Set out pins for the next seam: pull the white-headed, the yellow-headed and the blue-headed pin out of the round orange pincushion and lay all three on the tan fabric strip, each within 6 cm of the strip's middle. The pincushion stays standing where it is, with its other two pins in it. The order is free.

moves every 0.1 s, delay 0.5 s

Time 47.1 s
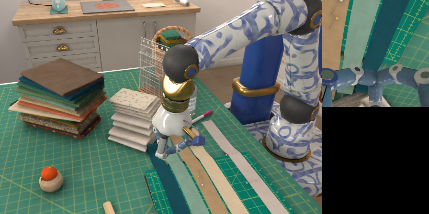C532 R506615382491599508401492487000t500494633i507504633m494504633e582538415

R509520499500500499500t500508494i490494492m509495493
R504515497
R500510496t500506496i492495495m507496495
R500507498
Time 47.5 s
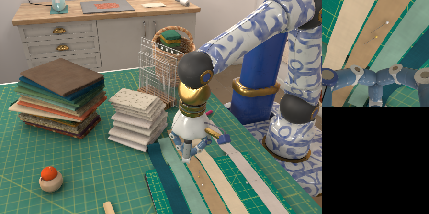C532 R519621384500600509405503469000t500494633i507504633m494504633e586536418

R500504498
R500502499i493496494
hold
hold
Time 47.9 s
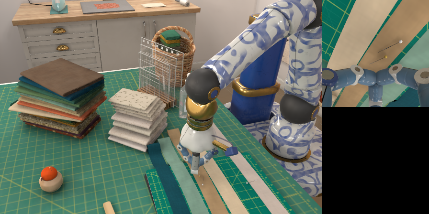C532 R524629384502600509405504468000t500494633i507504633m494504633e586536417

hold
Rt500503498i496498497m504498497
R500499500t500500501i499500500m501500500
Rt500498500i501501500m499501500
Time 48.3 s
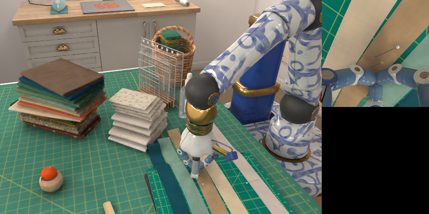C532 R524631383502600509405504468000t500494634i507504633m494504633e586536416

Rt500493499i505503500m494503500
Ri504502499m496502499
hold
hold
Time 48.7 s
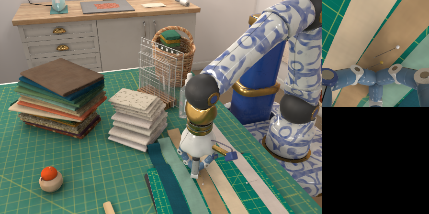C532 R524631383502600509405504468000t500494634i507504633m494504633e586536416

Rm499500500
R500499500
R500497500
R500490500
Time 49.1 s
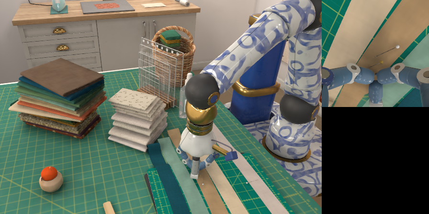C532 R524631383502600509405504468008t500488633i510506633m490506633e586536416

R500481500
R500472500
R500463500
R500460500
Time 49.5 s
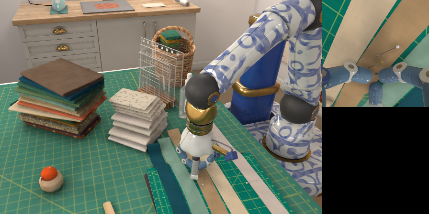C532 R524631383502600509405504468010t500487633i511507633m489507633e586536417

R499461500
R499467500
R500477500
R500486500
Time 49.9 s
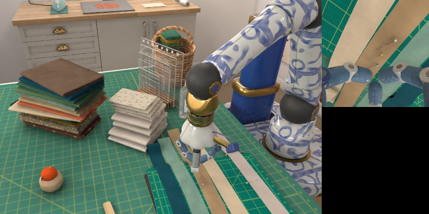C532 R524624383502600508405504468011t500486633i511507633m489506633e588535418

hold
hold
hold
hold
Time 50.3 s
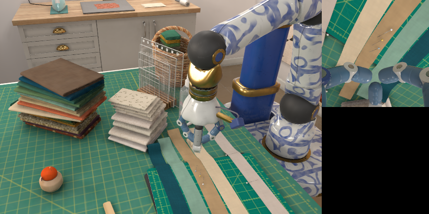C532 R524607383501600508405504468011t500486633i511507633m489506633e591534420

hold
hold
hold
hold
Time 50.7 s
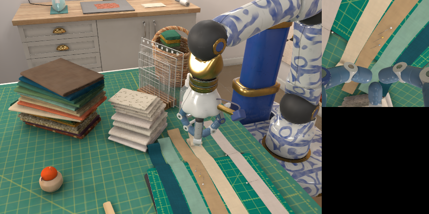C532 R524604383502600509405504468011t500486633i511507633m489506633e591534421

hold
hold
hold
hold
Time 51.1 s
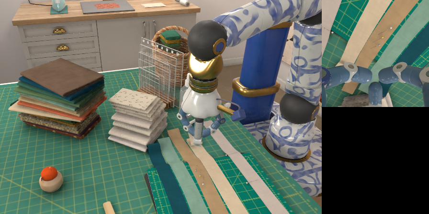C532 R524604383502600509405504468011t500486633i511507633m489506633e591534420

hold
hold
hold
hold
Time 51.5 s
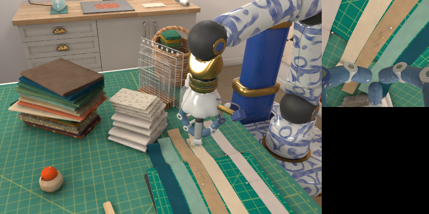C532 R524604383502600509405504468011t500486633i511507633m489506633e591534420

hold
hold
hold
hold
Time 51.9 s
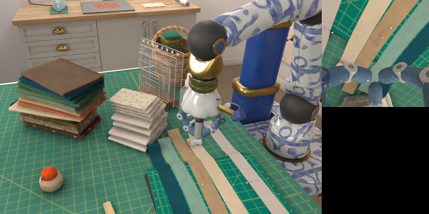C532 R524604383502600509405504468011t500486633i511507633m489506633e591534420

hold
hold
hold
hold
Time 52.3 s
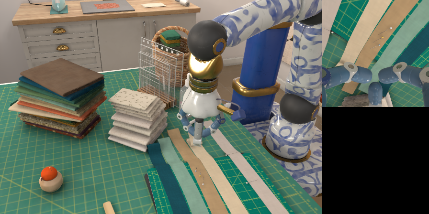C532 R524604383502600509405504468011t500486633i511507633m489506633e591534420

hold
hold
hold
hold
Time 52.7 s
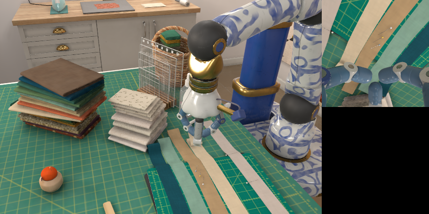C532 R524604383502600509405504468011t500486633i511507633m489506633e591534420

hold
hold
hold
hold
